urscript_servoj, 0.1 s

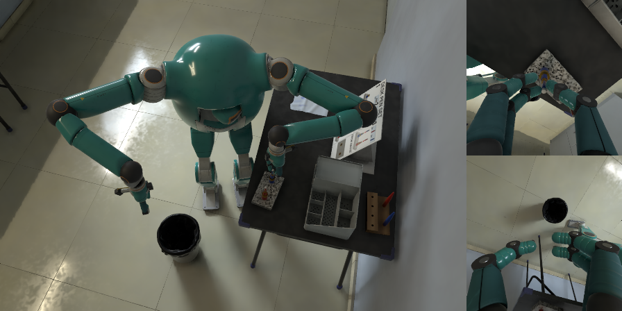R joints 109 92 -92 123 94 -72 -134, 425 -303 846, 0 0 -100, -99 -13 0, 21, tips 0 -20 129, 12 19 130, -12 18 130. L joints 90 76 -65 142 -94 86 101, 334 190 839, 0 0 -100, 97 24 0, 9, tips 0 11 145, 12 -18 146, -12 -11 146. Torso joints 399. Base. Camera 1070 -5 2178, -52 3 -85, 9 100 -2
servoj([1.9017, 1.5991, -1.6098, 2.1408, 1.6483, -1.2643, -2.3312]) # right
rq_move(212) # right
set_thumb([0.000, -0.020, 0.129]) # right
set_index([0.012, 0.019, 0.130]) # right
set_middle([-0.012, 0.018, 0.130]) # right
servoj([1.5623, 1.3252, -1.1424, 2.4761, -1.6402, 1.5061, 1.7626]) # left
rq_move(238) # left
set_thumb([0.000, 0.011, 0.145]) # left
set_index([0.012, -0.018, 0.146]) # left
set_middle([-0.012, -0.011, 0.146]) # left
set_torso([0.399])
set_base([0.000, 0.000, 0.0000])

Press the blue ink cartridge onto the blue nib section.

rq_move(217) # left
set_thumb([0.000, 0.018, 0.145]) # left
set_index([0.012, -0.019, 0.146]) # left
set_middle([-0.012, -0.017, 0.146]) # left
